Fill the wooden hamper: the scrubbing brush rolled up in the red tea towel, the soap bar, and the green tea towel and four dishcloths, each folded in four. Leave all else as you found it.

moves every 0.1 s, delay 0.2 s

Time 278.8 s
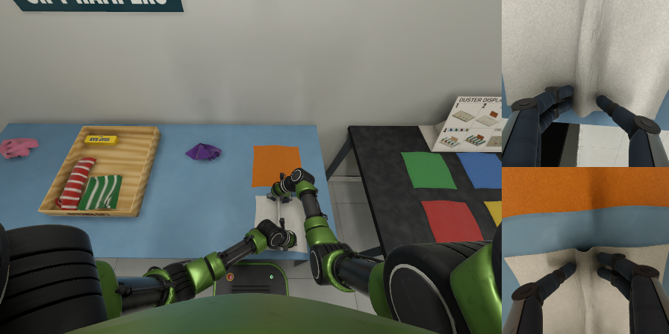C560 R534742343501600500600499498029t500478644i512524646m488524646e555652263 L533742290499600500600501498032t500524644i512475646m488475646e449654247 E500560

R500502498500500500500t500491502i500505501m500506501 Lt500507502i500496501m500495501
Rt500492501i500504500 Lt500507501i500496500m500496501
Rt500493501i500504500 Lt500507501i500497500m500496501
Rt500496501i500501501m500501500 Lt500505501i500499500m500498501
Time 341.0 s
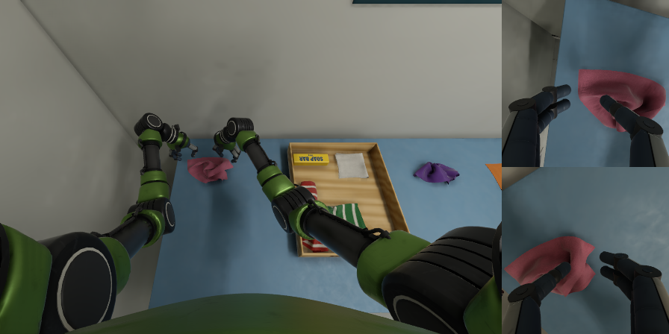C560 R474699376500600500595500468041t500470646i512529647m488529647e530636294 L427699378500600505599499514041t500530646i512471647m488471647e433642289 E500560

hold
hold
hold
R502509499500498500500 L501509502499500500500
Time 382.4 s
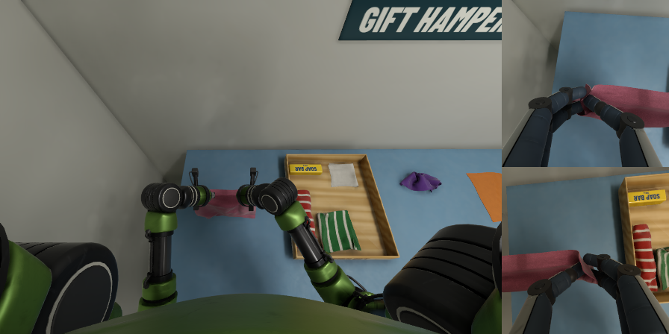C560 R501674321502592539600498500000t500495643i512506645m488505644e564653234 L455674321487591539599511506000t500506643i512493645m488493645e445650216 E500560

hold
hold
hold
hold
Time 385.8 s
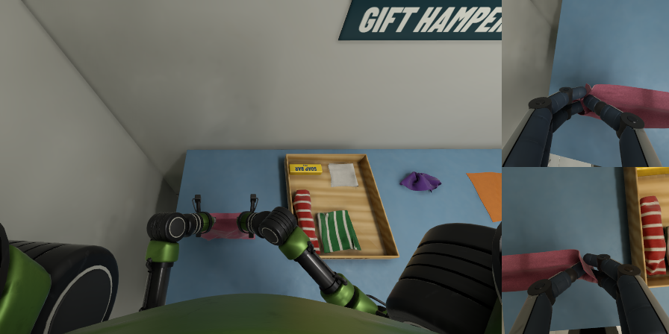C560 R501688304501594534600499500000t500495643i512506645m488505644e577649224 L456688304484593534599515506000t500506643i512493645m488493645e443641198 E500560

R500522523499500500500 L499522523500502496500
R500522523 L499523523499502497500
R500523523498500500500 L500523523498501497500
R501524523 L500524523498501497500
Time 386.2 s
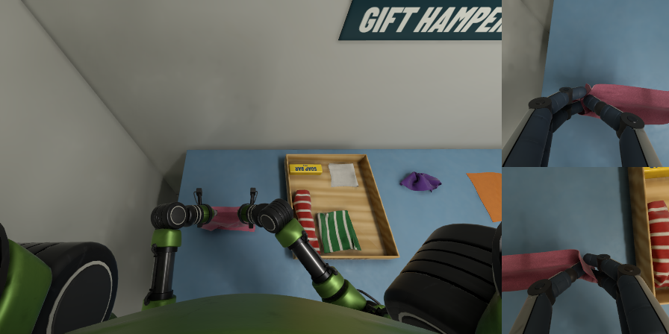C560 R501696313501594534600498500000t500495643i512506645m488505644e571651226 L455696312489593534599510504000t500506643i512493645m488493645e446646207 E500560

R500524522499500500500 L500525522498501496500
R500524520499500500500 L499524520498501496500
R500516514 L500516514
L500507506
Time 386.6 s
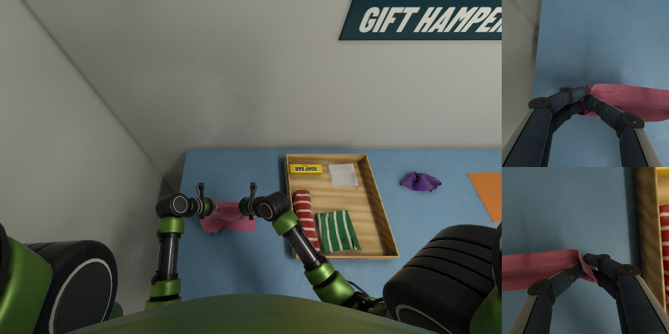C560 R501705321501595532600498500000t500495643i512506645m488505644e565653231 L455705321493595532600506503000t500506643i512493645m488493645e447650216 E500560

R501501500
hold
hold
hold
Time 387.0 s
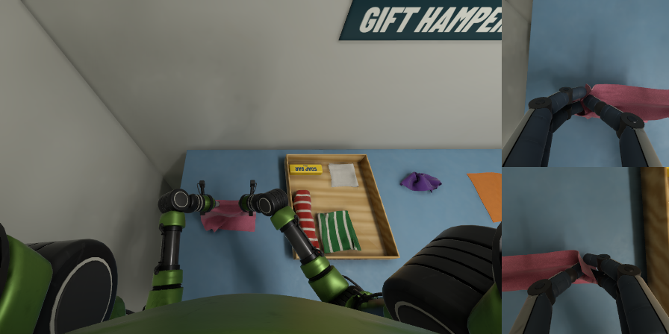C560 R501709325502595531600498500000t500495643i512506645m488505644e563653234 L455709324496595530600504502000t500506643i512493645m488493645e447651221 E500560

hold
hold
hold
hold
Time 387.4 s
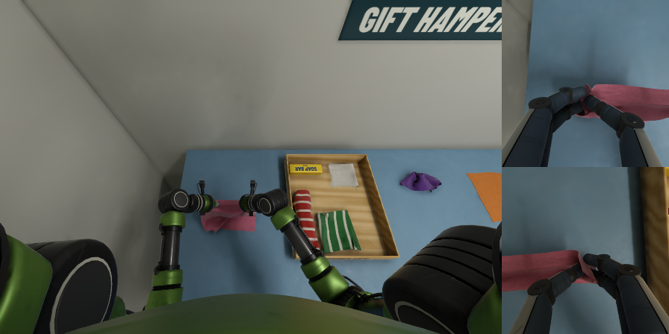C560 R501709325502595531600498500000t500495643i512506645m488505644e563653234 L455709324496595531600504502000t500506643i512493645m488493645e447651221 E500560

hold
R500509508498500501500 L500509508499501499500
R500518517497500502500 L500518517498501497500
R500524524497500502500 L499524524497501496500
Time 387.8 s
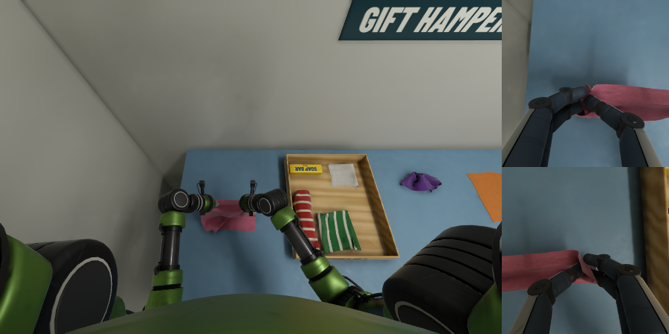C560 R501709325501595531600498500000t500495643i512506645m488505644e563653234 L455709324496595531600504502000t500506643i512493645m488493645e447651221 E500560

R500525526497499502500 L499525526496501496500
R500524526497499502500 L499524525496501496500
R501523525496499502500 L500523524496501496500
R501522524496500503500 L500522524496501496500
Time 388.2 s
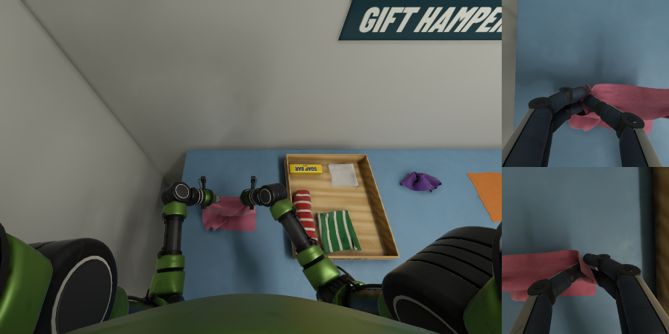C560 R501718333499596527600501501000t500495643i512506645m488505644e558654240 L455718333501596527600499501000t500506643i512493645m488493645e447653231 E500560

R501521524495500504500 L500521525495501495500
R501521526494499505500 L499521526494501495500
R501521526494499505500 L499521526493501496500
R500519525494499505500 L500519525493501496500
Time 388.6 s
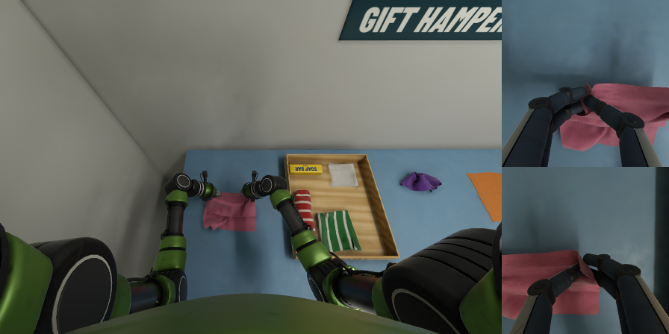C560 R501726342495598521600505501000t500495643i512506645m488505645e553654251 L455726342507598521600493500000t500506643i512493645m488493645e445654245 E500560

R501517523494499505500 L500517523494501496500
R501514521495499505500 L500514521495501496500
R501512519495500504500 L500512519495501496500
R501511518496500504500 L500511517495500496500
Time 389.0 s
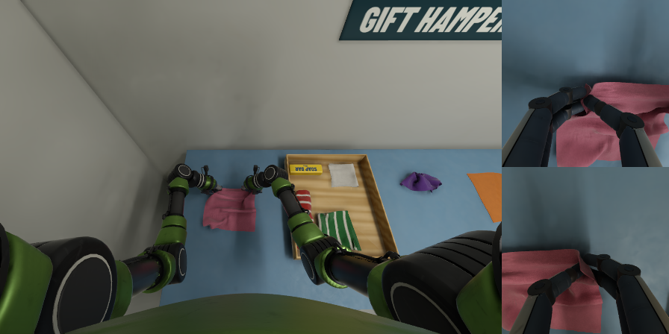C560 R501734351488598513599511502000t500495643i512506645m488505645e549652264 L455734351512599512599488499000t500506643i512493645m488493645e443652261 E500560

R501510517496500505500 L500510517496500495500
R501509516496500505500 L499509516496500495500
R501507514496500504500 L499507514496500496500
R501504509497500503500 L500503509
